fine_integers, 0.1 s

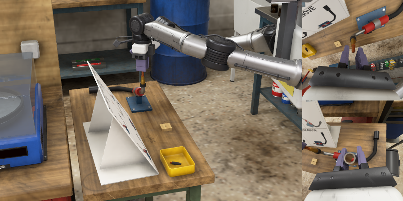R 663 -227 210, 75 34 -57, 41 -91 0, 24. L 645 -54 219, 1 -1 -100, -36 -93 0, 21. Base. Camera 728 1470 829, -7 -89 -45, -100 8 -1
66329,-22732,21033,-25588,-5521,-13485,2435,64494,-5363,21851,30852,-5750,208,2093,0,0,0

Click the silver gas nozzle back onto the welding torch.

66043,-17773,22794,-25159,-6415,-13095,0,65131,-2049,24508,30978,-4635,2170,3793,-1,-7,0
